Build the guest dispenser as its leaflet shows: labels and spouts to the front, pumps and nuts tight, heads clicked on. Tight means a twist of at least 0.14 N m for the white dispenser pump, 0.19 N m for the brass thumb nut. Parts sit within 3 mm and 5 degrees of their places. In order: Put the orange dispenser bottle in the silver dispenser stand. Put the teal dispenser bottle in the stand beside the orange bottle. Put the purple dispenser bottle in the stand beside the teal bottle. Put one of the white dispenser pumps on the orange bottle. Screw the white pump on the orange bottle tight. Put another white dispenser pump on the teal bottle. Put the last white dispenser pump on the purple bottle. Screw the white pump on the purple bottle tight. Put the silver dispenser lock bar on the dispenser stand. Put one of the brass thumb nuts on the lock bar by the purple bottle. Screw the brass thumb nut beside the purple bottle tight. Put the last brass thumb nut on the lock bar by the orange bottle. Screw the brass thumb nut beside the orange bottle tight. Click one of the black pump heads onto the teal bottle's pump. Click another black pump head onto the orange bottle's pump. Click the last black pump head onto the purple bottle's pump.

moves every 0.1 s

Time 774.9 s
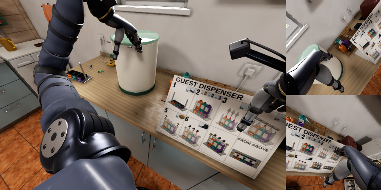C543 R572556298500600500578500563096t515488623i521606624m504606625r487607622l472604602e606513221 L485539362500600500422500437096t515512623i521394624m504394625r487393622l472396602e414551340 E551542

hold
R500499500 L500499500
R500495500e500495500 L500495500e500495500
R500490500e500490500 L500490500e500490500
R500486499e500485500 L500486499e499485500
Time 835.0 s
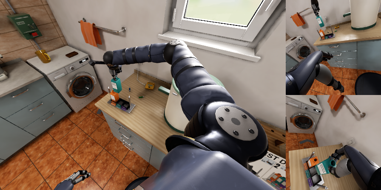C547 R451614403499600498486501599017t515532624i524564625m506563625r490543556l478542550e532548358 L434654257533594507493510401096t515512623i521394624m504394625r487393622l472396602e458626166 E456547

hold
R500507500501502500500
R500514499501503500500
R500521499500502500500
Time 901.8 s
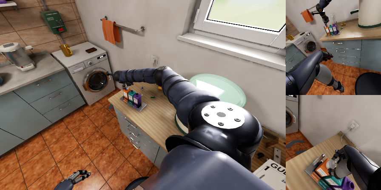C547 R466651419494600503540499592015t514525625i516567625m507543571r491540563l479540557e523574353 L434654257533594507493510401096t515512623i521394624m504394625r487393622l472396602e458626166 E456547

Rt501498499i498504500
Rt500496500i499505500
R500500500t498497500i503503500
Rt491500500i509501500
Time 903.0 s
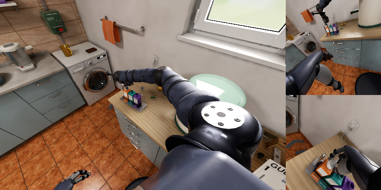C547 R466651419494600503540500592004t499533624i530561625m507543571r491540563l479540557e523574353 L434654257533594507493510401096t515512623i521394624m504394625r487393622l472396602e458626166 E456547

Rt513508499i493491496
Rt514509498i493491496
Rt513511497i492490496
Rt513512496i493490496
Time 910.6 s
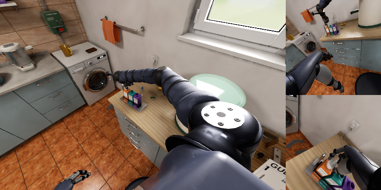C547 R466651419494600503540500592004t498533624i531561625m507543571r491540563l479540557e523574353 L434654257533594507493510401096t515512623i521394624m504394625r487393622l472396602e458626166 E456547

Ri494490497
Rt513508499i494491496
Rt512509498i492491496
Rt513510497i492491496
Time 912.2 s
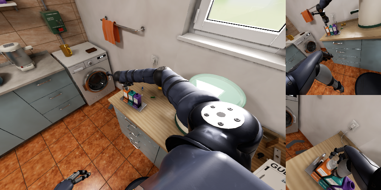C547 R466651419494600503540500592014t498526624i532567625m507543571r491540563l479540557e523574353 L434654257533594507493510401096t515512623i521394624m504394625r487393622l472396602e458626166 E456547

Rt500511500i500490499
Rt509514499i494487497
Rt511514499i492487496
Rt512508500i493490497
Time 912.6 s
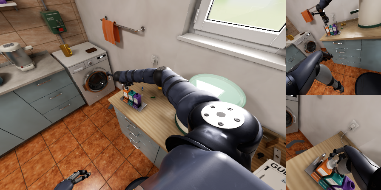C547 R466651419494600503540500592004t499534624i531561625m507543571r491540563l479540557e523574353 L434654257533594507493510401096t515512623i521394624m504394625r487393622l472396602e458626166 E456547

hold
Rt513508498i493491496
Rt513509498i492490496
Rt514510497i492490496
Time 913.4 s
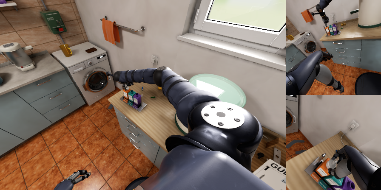C547 R466652419494600503540499592015t514525625i516567625m507543570r491540563l479540557e523574353 L434654257533594507493510401096t515512623i521394624m504394625r487393622l472396602e458626166 E456547

Rt502499499i498503500
Rt500496499i499506500
Rt499496500i501505500
Rt493498500i506502500
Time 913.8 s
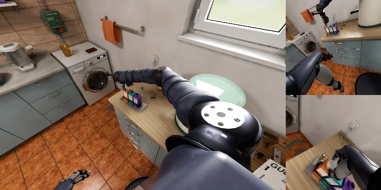C547 R466651419494600503540500592021t515521624i516572625m507543571r491540563l479540557e523574353 L434654257533594507493510401096t515512623i521394624m504394625r487393622l472396602e458626166 E456547

R500500500t487503500i513498500
Rt483507500i516493500
Rt487509500i512491500
Rt496510500i504491499
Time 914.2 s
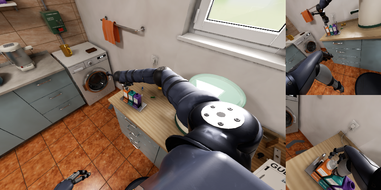C547 R466652419494600503540500592011t496528624i533565625m507543570r491540563l479540557e523574353 L434654257533594507493510401096t515512623i521394624m504394625r487393622l472396602e458626166 E456547

Rt506513500i496489498
Rt511514499i492487497
Rt512508499i493490497
Rt512508499
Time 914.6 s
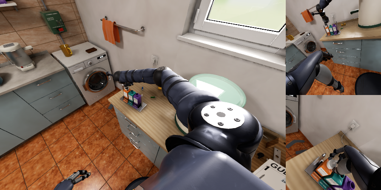C547 R466652419494600503540500592005t500532624i530561625m507543571r491540563l479540557e523574353 L434654257533594507493510401096t515512623i521394624m504394625r487393622l472396602e458626166 E456547

Rt513508499i494491496
Rt513509498i493491496
Rt513510497i492491496
Rt513511496i492490496
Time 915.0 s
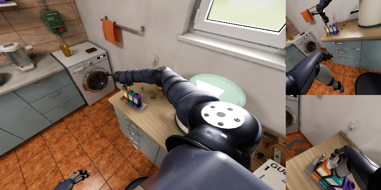C547 R466652419494600503540500592012t506527625i525565625m507543571r491540563l479540557e523574353 L434654257533594507493510401096t515512623i521394624m504394625r487393622l472396602e458626166 E456547

Rt512513496i492489496
Rt511515496i494488496
Rt509516496
Rt503500499i497502500
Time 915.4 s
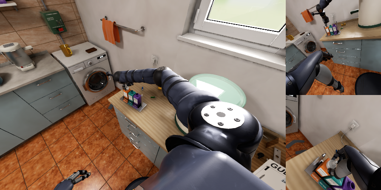C547 R466652419494600503540499592015t515525625i516567625m507543571r491540563l479540557e523574353 L434654257533594507493510401096t515512623i521394624m504394625r487393622l472396602e458626166 E456547

Rt501498499i499505500
Rt500496499i499506500
Rt496498500i503503500
R500500500t489500500i510500500
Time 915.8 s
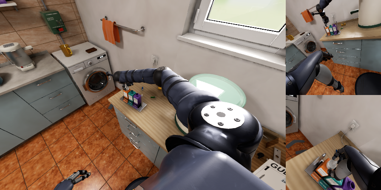C547 R466652419494600503540500592022t513521624i517572625m507543571r491540563l479540557e523574353 L434654257533594507493510401096t515512623i521394624m504394625r487393622l472396602e458626166 E456547

Rt484505500i516495500
Rt485509500i515492500
Rt492510500i507491500
Rt502512500i498489499
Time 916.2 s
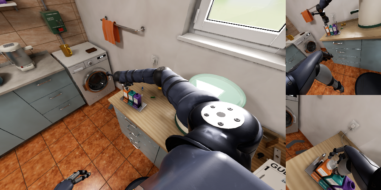C547 R466652419494600503540500592008t496530624i533563625m507543571r491540563l479540557e523574353 L434654257533594507493510401096t515512623i521394624m504394625r487393622l472396602e458626166 E456547

Rt510514499i493487497
Rt511513498i493487496
Rt512508500i494490497
Rt512507499i493491496
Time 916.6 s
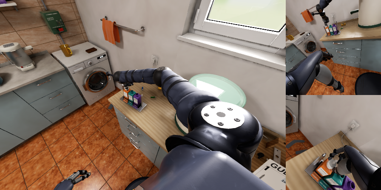C547 R466652419494600503540500592005t500533625i530561625m507543571r491540563l479540557e523574353 L434654257533594507493510401096t515512623i521394624m504394625r487393622l472396602e458626166 E456547

Rt513508498i492491496
Rt514509498i492491496
Rt514511497i493490496
Rt513512496i493489496
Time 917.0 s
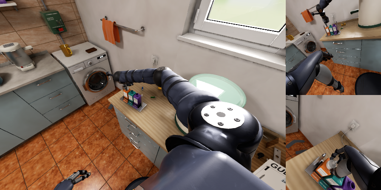C547 R466652419494600503540500592013t507527625i523566625m507543571r491540563l479540557e523574353 L434654257533594507493510401096t515512623i521394624m504394625r487393622l472396602e458626166 E456547

Rt512514496i494488496
Rt511515496i495488496
hold
Rt502499499i498504500
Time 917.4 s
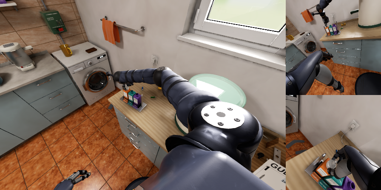C547 R466652419494600503540499592015t516525625i515567625m507543571r491540563l479540557e523574353 L434654257533594507493510401096t515512623i521394624m504394625r487393622l472396602e458626166 E456547

Rt500496499i499506500
Rt497496499i501505500
R500500500t491499500i507502500
Rt485504500i514497500
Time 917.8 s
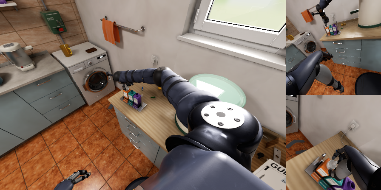C547 R466652419494600503540500592021t510522624i520572625m507543570r491540563l479540557e523574353 L434654257533594507493510401096t515512623i521394624m504394625r487393622l472396602e458626166 E456547

Rt484508500i516493500
Rt489509500i511491500
Rt498510500i502490499
Rt507513500i495488498
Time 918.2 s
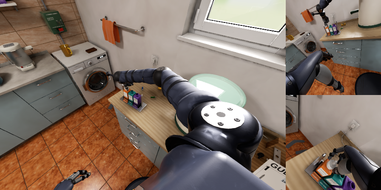C547 R466652419494600503540500592006t497532624i532562624m507543571r491540563l479540557e523574353 L434654257533594507493510401096t515512623i521394624m504394625r487393622l472396602e458626166 E456547

Rt511514499i492487497
Rt512508499i493490497
Rt512508499
Rt513508499i494491496
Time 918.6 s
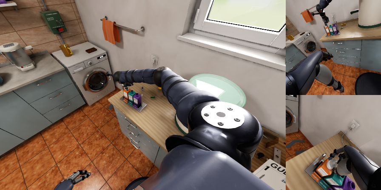C547 R466652419494600503540500592007t501531625i529562625m507543571r491540563l479540557e523574353 L434654257533594507493510401096t515512623i521394624m504394625r487393622l472396602e458626166 E456547

Rt513509498i493491496
Rt513510497i492491496
Rt513512496i492490496
Rt513513496i493489496
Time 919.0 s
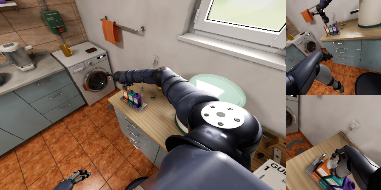C547 R466652419494600503540500592014t509526625i521566625m507543571r491540563l479540557e523574353 L434654257533594507493510401096t515512623i521394624m504394625r487393622l472396602e458626166 E456547

Rt511515496i494488496
Rt509516495
Rt502500499i497502500
Rt500497499i499505500
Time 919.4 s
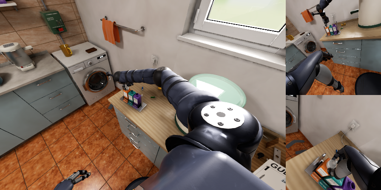C547 R466652419494600503540499592017t515524624i515568625m507543571r491540563l479540557e523574353 L434654257533594507493510401096t515512623i521394624m504394625r487393622l472396602e458626166 E456547

Rt499496499i500506500
Rt495498500i505503500
Rt488501500i512499500
Rt483506500i516494500
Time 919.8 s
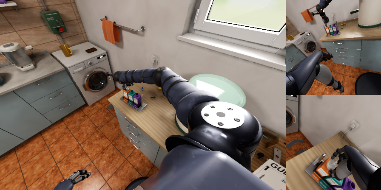C547 R466652419494600503540500592020t507522624i524571625m507543571r491540563l479540557e523574353 L434654257533594507493510401096t515512623i521394624m504394625r487393622l472396602e458626166 E456547

Rt485509500i514492500
Rt494510500i505491499
Rt504512500i497489498
Rt511514499i493486497
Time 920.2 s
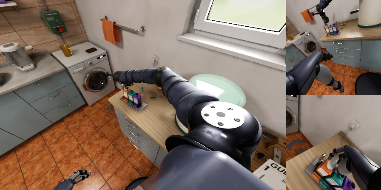C547 R466652419494600503540500592004t498533624i531561624m507543571r491540563l479540557e523574353 L434654257533594507493510401096t515512623i521394624m504394625r487393622l472396602e458626166 E456547

Rt513509500i494490498
Ri493491497
Rt512508499
Rt512509498i493491496
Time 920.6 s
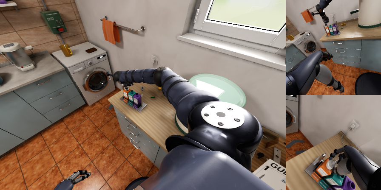C547 R466652419494600503540500592008t502530625i528562625m507543571r491540563l479540557e523574353 L434654257533594507493510401096t515512623i521394624m504394625r487393622l472396602e458626166 E456547

Rt513510497i493491496
Rt513511497i492490496
Rt513513496i492490496
Rt512514496
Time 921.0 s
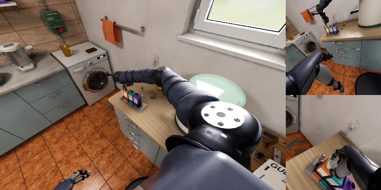C547 R466652419494600503540499592015t510525625i519566625m507543571r491540563l479540557e523574353 L434654257533594507493510401096t515512623i521394624m504394625r487393622l472396602e458626166 E456547

Rt511516495i496488496
Rt504501499i496501500
Rt501498499i497504500
Rt500497499i499505500
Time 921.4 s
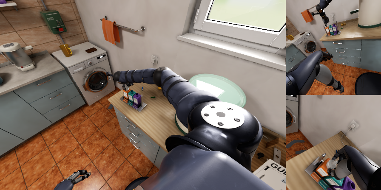C547 R466652419494600503540500592019t515523624i515570625m507543571r491540563l479540557e523574353 L434654257533594507493510401096t515512623i521394624m504394625r487393622l472396602e458626166 E456547

R500500499t498498500i503504500
Rt491500500i509501500
Rt485504500i515496500
Rt483508500i515492500
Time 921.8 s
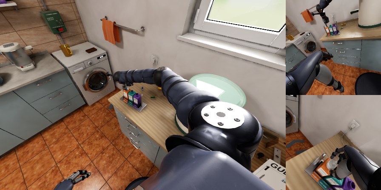C547 R466652419494600503540500592020t506523624i524571625m507543571r491540563l479540557e523574353 L434654257533594507493510401096t515512623i521394624m504394625r487393622l472396602e458626166 E456547

Rt490509500i509491500
R500500500t500511500i500490499
Rt509514499i494487497
Rt511514498i492487496
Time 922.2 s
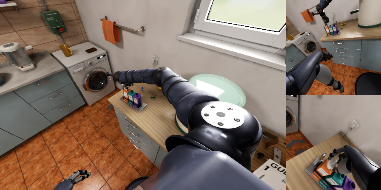C547 R466652419494600503540500592004t498534624i531561625m507543571r491540563l479540557e523575353 L434654257533594507493510401096t515512623i521394624m504394625r487393622l472396602e458626166 E456547

Rt512508500i493490497
Rt513507500
Rt513508499i493490497
Rt513509498i493490496
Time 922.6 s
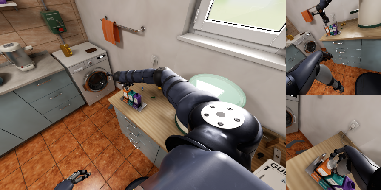C547 R466652419494600503540500592008t502530625i528563625m507543571r491540563l479540557e523575353 L434654257533594507493510401096t515512623i521394624m504394625r487393622l472396602e458626166 E456547

Rt513510497i492490496
Rt514512496i493490495
Rt513514496i493489496
Rt511515495i495488496
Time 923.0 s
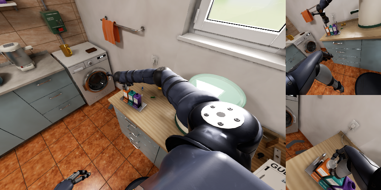C547 R466652419494600503540500592015t511525625i520567625m507543571r491540563l479540557e523575353 L434654257533594507493510401096t515512623i521394624m504394625r487393622l472396602e458626166 E456547

hold
Rt502499499i498503500
Rt501497499i499506500
Rt499497500i500505500
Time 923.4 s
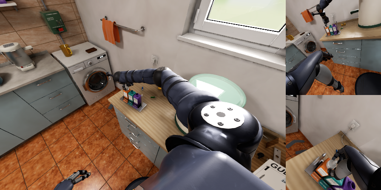C547 R466652419494600503540500592020t515523624i515571625m507543571r491540563l479540557e523575353 L434654257533594507493510401096t515512623i521394624m504394625r487393622l472396602e458626166 E456547

R500500500t494498500i506502500
Rt487502500i513498500
Rt483507500i516493500
Rt487509500i512491500
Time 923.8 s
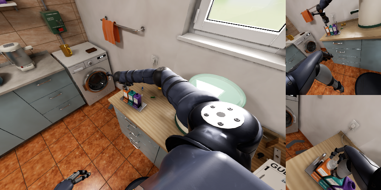C547 R466652419494600503540500592015t500525625i530568625m507543571r491540563l479540557e523575353 L434654257533594507493510401096t515512623i521394624m504394625r487393622l472396602e458626166 E456547

Rt496510500i504491499
Rt506513500i496489498
Rt511514499i492487497
Rt512509500
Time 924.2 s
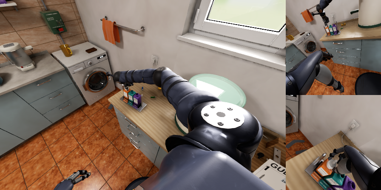C547 R466652419494600503540500592004t499534624i531561625m507543571r491540563l479540557e523575353 L434654257533594507493510401096t515512623i521394624m504394625r487393622l472396602e458626166 E456547

Rt512508499i494490497
Rt512508499i493490496
Rt512509498i492491496
Rt513510497i492491496
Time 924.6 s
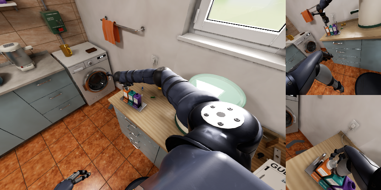C547 R466652419494600503540500592010t503529625i526564625m507543571r491540563l479540557e523575353 L434654257533594507493510401096t515512623i521394624m504394625r487393622l472396602e458626166 E456547

Rt514511497i493490496
Rt513513496i493489496
Rt511514496i494488496
Rt509516495
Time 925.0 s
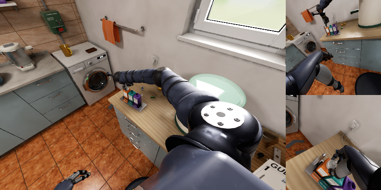C547 R466652419494600503540499592015t513525625i517566625m507543571r491540563l479540557e523575353 L434654257533594507493510401096t515512623i521394624m504394625r487393622l472396602e458626166 E456547

Rt503501499i497502500
Rt501498499i498505500
Rt500496499i499506500
Rt497497500i504503500
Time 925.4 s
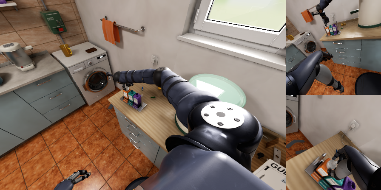C547 R466652419494600503540500592021t515522624i515572625m507543571r491540563l479540557e523575353 L434654257533594507493510401096t515512623i521394624m504394625r487393622l472396602e458626166 E456547

Rt490500500i511500500
Rt484506500i516495500
Rt484509500i515492500
Rt492509500i507491500
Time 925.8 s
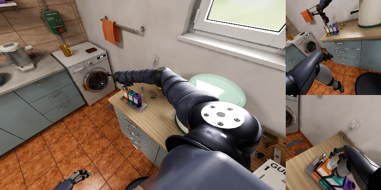C547 R466652419494600503540500592015t499526625i531568625m507543571r491540563l479540557e522575353 L434654257533594507493510401096t515512623i521394624m504394625r487393622l472396602e458626166 E456547

Rt502511500i498489499
Rt510514499i493487497
Rt511513498i493487496
Rt512508500i493490497
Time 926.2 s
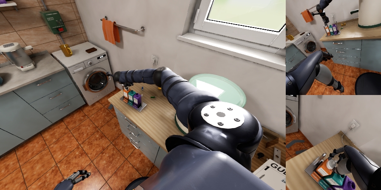C547 R466652419494600503540500592004t499533624i531561625m507543571r491540563l479540557e523575353 L434654257533594507493510401096t515512623i521394624m504394625r487393622l472396602e458626166 E456547

Rt512507499i493491496
Rt513508499i492491496
Rt513510498i492491496
R500500500t514511497i492491496
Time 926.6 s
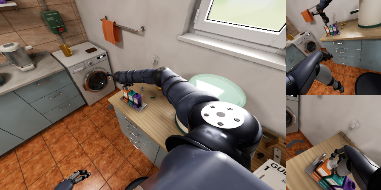C547 R466652419494600503539500592010t502529625i525564625m507543571r491540563l479540557e523575353 L434654257533594507493510401096t515512623i521394624m504394625r487393622l472396602e458626166 E456547

Rt515512496i493490496
Rt515513496i494489496
Rt515514496i495488496
hold
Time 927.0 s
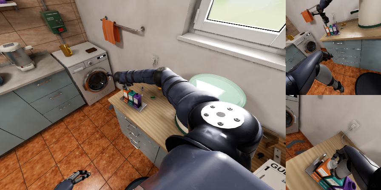C547 R466652419494600503539499592014t507526624i517566625m507543570r491540563l479540557e523575353 L434654257533594507493510401096t515512623i521394624m504394625r487393622l472396602e458626166 E456547

Rt509509498i498492498
Rt507501500i498501500
Rt507495500i498506500
hold
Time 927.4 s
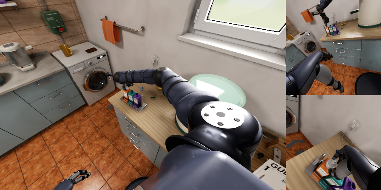C547 R466652419494600503539499592019t514523624i515570625m507543570r491540563l479540557e523575353 L434654257533594507493510401096t515512623i521394624m504394625r487393622l472396602e458626166 E456547

Rt503497500
hold
Ri500501500
Ri500500501
Rm500500502r500500501
Rr500500502l500499501
Rm500500502
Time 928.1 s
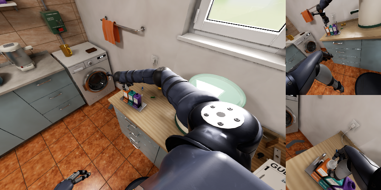C547 R466652419494600503540500592022t515521624i515573626m507543572r491540564l479540558e522575353 L434654257533594507493510401096t515512623i521394624m504394625r487393622l472396602e458626166 E456547

R500493500m500500502r499500502l500499501
R500482500l500500501
R504468499r500500501l500500501
R511457497499500500500
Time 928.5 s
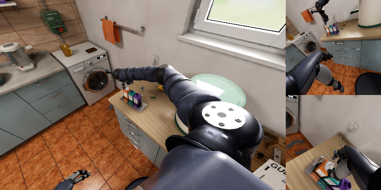C547 R467645418494600503540500592022t515521624i515573626m507543574r490540566l479540559e526571354 L434654257533594507493510401096t515512623i521394624m504394625r487393622l472396602e458626166 E456547

R519448497e532472509
R525443496e537470507
R530440495499500499500e538472504
R532440494e540473500
